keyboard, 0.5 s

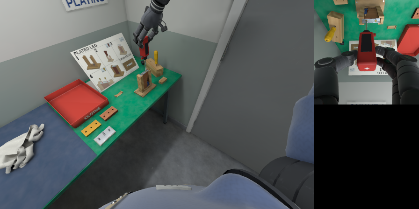R -71 276 695, -38 87 31, -67 -3 -74, 36, tips 0 -30 176, 15 28 177, -15 31 178. Base. Camera 618, 0 76 65, 100 0 0

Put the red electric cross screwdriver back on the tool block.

> r28 s2 x15
